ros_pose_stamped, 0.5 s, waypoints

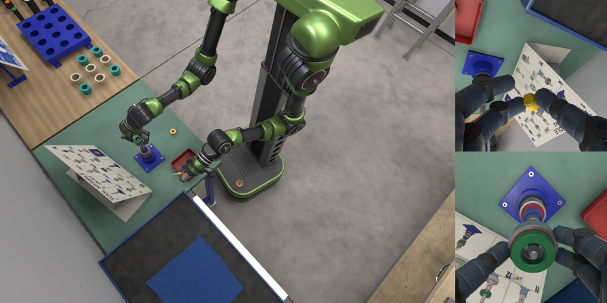R 621 -87 1066, 0 0 -100, -87 49 0, 38, tips 0 -27 145, 12 28 147, -12 28 146. L 525 182 1131, 51 -27 -82, 75 61 26, 12, tips 0 12 146, 12 -24 147, -12 -11 147. Base. Camera 592 595 2257, -23 -33 -92, -86 51 3
right_pose: {position: {x: 0.6206, y: -0.0871, z: 1.0659}, orientation: {x: 0.503, y: -0.864, z: 0.002, w: 0.000}}
right_gripper: {position: 0.0381}
right_thumb: {thumb_x: 0.0000, thumb_y: -0.0274, thumb_z: 0.1449}
right_index: {index_x: 0.0115, index_y: 0.0281, index_z: 0.1468}
right_middle: {middle_x: -0.0115, middle_y: 0.0276, middle_z: 0.1462}
left_pose: {position: {x: 0.5247, y: 0.1823, z: 1.1307}, orientation: {x: 0.442, y: 0.845, z: -0.004, w: 0.302}}
left_gripper: {position: 0.0123}
left_thumb: {thumb_x: 0.0000, thumb_y: 0.0120, thumb_z: 0.1458}
left_index: {index_x: 0.0115, index_y: -0.0237, index_z: 0.1466}
left_middle: {middle_x: -0.0115, middle_y: -0.0111, middle_z: 0.1475}
base: {forward: 0.0000, left: 0.0000, turn_left: 0.000}

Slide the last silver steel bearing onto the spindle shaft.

right_pose: {position: {x: 0.6210, y: -0.0868, z: 1.0023}, orientation: {x: 0.503, y: -0.864, z: -0.003, w: -0.004}}
right_gripper: {position: 0.0233}
right_thumb: {thumb_x: 0.0000, thumb_y: -0.0163, thumb_z: 0.1421}
right_index: {index_x: 0.0115, index_y: 0.0167, index_z: 0.1443}
right_middle: {middle_x: -0.0115, middle_y: 0.0181, middle_z: 0.1442}
left_pose: {position: {x: 0.5245, y: 0.1821, z: 1.1308}, orientation: {x: 0.442, y: 0.845, z: -0.004, w: 0.302}}
left_gripper: {position: 0.0000}
left_thumb: {thumb_x: 0.0000, thumb_y: 0.0054, thumb_z: 0.1434}
left_index: {index_x: 0.0115, index_y: -0.0244, index_z: 0.1471}
left_middle: {middle_x: -0.0115, middle_y: 0.0005, middle_z: 0.1431}
base: {forward: 0.0003, left: 0.0001, turn_left: 0.001}
